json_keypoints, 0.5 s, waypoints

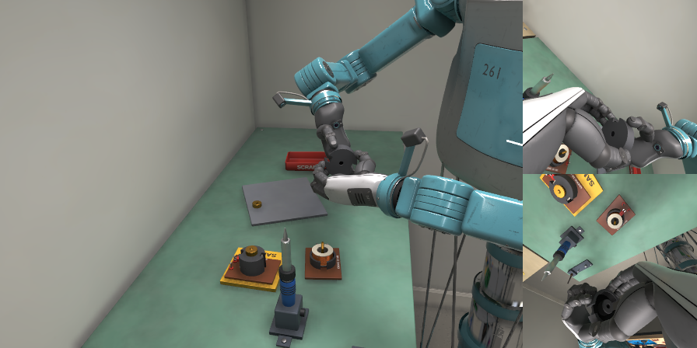R 416 -66 267, 33 94 0, -32 11 -94, 52, tips 15 12 125, 21 79 126, 4 78 126. L 424 -54 269, -34 -94 0, -88 32 34, 49, tips 15 -11 124, 21 -75 125, 4 -75 125. Base. Camera 761 544 587, -27 -86 -44, -94 33 -7
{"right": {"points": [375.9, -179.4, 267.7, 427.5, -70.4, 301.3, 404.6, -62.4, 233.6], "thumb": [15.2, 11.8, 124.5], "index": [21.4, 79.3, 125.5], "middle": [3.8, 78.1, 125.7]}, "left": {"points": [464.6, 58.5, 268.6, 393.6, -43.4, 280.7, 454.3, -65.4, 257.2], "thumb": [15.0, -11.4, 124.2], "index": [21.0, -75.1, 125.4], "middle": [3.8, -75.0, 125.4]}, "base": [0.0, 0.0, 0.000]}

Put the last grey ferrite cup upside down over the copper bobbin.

{"right": {"points": [365.4, -231.6, 266.3, 417.2, -120.9, 304.2, 393.2, -116.0, 219.0], "thumb": [15.1, 5.5, 124.5], "index": [21.0, 88.0, 125.6], "middle": [3.8, 88.7, 125.7]}, "left": {"points": [473.7, 65.2, 256.0, 408.2, -38.1, 243.6, 457.9, -54.3, 231.8], "thumb": [16.3, -31.2, 121.4], "index": [20.3, -61.6, 122.6], "middle": [4.2, -67.5, 123.5]}, "base": [-0.2, 0.0, 0.000]}
